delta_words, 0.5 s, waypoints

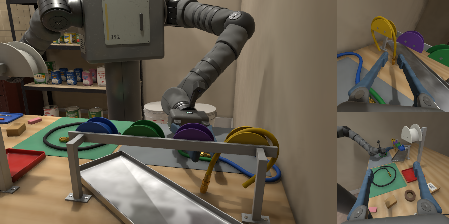R -485 131 764, 89 22 -39, -39 -1 -92, 124. L 79 277 539, 20 17 -96, -96 -14 -23, 29. Camera 1191, 0 32 95, 100 0 0

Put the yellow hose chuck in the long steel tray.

R right 0 L left 1 down 16 near 42 tipaway 2 cw 3 tipleft 5
